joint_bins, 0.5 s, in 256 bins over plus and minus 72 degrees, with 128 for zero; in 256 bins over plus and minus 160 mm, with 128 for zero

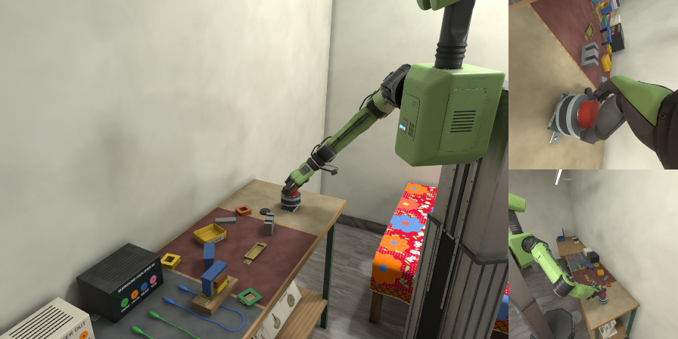R joints -43 64 83 7 14, 314 -545 84, 33 -46 -83, 79 61 -3, 65, tips 15 7 124, 24 87 126, 6 87 125, -10 41 66. Torso joints 833. Camera 623 892 816, -9 -91 -40, -99 11 -1

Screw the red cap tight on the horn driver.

131 122 114 156 95 173 128 128 128 128 128 128 128 128 128 128 128 128 128
